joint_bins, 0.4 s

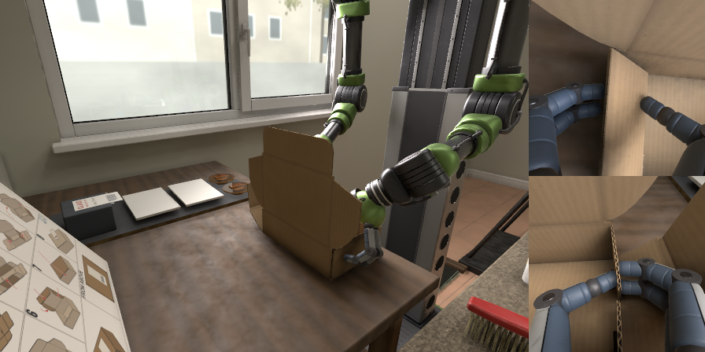R joints -19 -17 86 75 -23 23, 492 -83 42, 86 -3 -50, 1 -100 7, 0, tips 0 -6 129, 12 8 130, -12 8 129. L joints 2 -10 92 51 -63 62, 497 153 36, 50 -5 -87, 1 -100 6, 39, tips 0 34 130, 12 -20 130, -12 -24 130. Torso joints 746. Base. Camera 926 486 410, -54 -77 -34, -82 58 -2

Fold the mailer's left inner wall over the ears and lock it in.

128 128 128 128 128 128 0 128 128 128 128 128 128 128 129 129 120 126 125 113 144 126 60 128 123 126 128 127 127 128 133 128 128 128 128 128
